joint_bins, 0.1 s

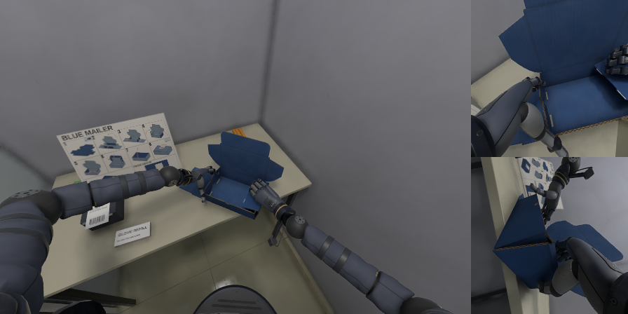R joints 11 34 -49 98 -47 -11 39, 530 -81 61, 78 6 -62, 31 83 47, 56, tips 15 11 124, 21 82 125, 4 82 125, -13 83 121, -28 86 110. L joints 56 47 -89 89 60 -24 48, 548 135 56, -12 -42 -90, -97 23 3, 96, tips 15 29 112, 23 -122 113, 3 -124 113, -12 -124 110, -29 -120 89. Torso joints 771. Base. Camera 129 4 703, 69 4 -73, 5 -100 0

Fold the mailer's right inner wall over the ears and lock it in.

128 128 128 128 128 128 128 147 128 128 128 128 128 128 128 128 128 128 128 128 128 128 128 128 128 128 128 128 128 128 255 128 128 128 128 128 128 128 128 128 128 128 128 128 128 128 128 128 128 128
